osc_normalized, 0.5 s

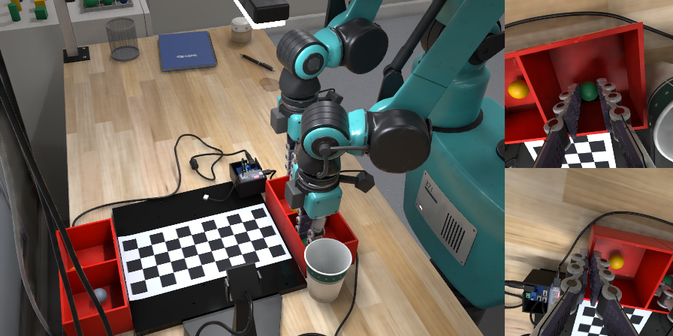R 373 -125 63, 0 0 -100, -5 100 0, 3. L 398 15 28, 0 -7 -100, -4 100 -7, 23. Camera 664 570 716, -22 -73 -65, -96 29 0

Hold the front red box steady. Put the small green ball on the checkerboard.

[0.000, 0.000, 0.000, 0.000, 0.000, 0.000, 1.00, 0.003, 0.013, 0.171, 0.000, 0.000, 0.000, 1.00]
